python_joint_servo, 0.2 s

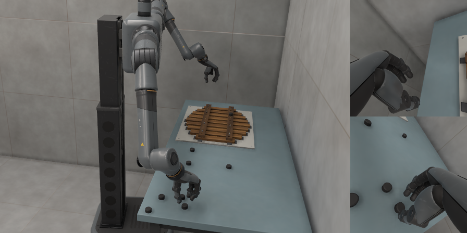R joints 14 93 -100 63 34 56 33, 253 -659 45, 0 0 -100, 81 58 0, 31, tips 17 23 124, 26 70 125, 6 70 125, -13 40 67. L joints 37 110 -87 130 15 -41 113, 432 433 164, 0 -1 -100, -86 -50 1, 40, tips 17 -18 124, 26 -75 124, 6 -75 125, -13 -40 66. Torso joints 768. Base. Camera 188 -1777 814, 1 93 -38, 100 0 4
right.servo_j([0.252, 1.620, -1.750, 1.105, 0.594, 0.977, 0.576])
right.gripper.move(0.031)
right.move_thumb(0.017, 0.023, 0.124)
right.move_index(0.026, 0.070, 0.125)
right.move_middle(0.006, 0.070, 0.125)
right.move_ring(-0.013, 0.040, 0.067)
left.servo_j([0.650, 1.914, -1.510, 2.263, 0.257, -0.714, 1.968])
left.gripper.move(0.040)
left.move_thumb(0.017, -0.018, 0.124)
left.move_index(0.026, -0.075, 0.124)
left.move_middle(0.006, -0.075, 0.125)
left.move_ring(-0.013, -0.040, 0.066)
torso.move(0.768)
base.move(0.000, 0.000, 0.000)

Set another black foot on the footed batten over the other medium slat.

right.servo_j([0.242, 1.573, -1.750, 1.056, 0.605, 0.982, 0.572])
right.move_index(0.025, 0.070, 0.124)
left.move_thumb(0.016, -0.018, 0.124)
left.move_middle(0.006, -0.076, 0.125)
left.move_ring(-0.013, -0.040, 0.067)
